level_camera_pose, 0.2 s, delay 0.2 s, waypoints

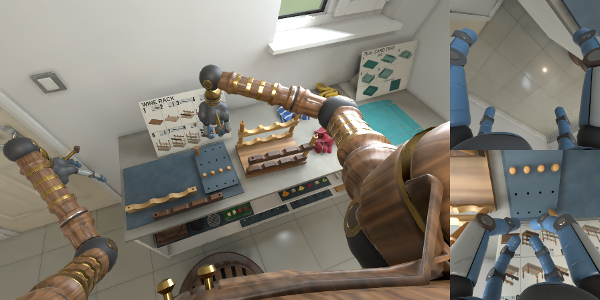R -42 719 581, 1 100 -1, -87 1 50, 30, tips 0 -25 179, 25 0 178, 0 25 179, -24 0 178. L -639 817 356, 0 100 0, 95 0 30, 195, tips 0 110 179, 110 0 179, 0 -110 179, -110 0 179. Base. Head -18 56. Camera 942, 0 83 55, 100 0 0
R489680395501600499413501550030t500500500i500500500m500500500r500500500 L340704339500600500595500530195t500500500i500500500m500500500r500500500 B500500500 E500500

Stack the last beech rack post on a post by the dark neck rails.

R464700397500600499413500550030t500501500
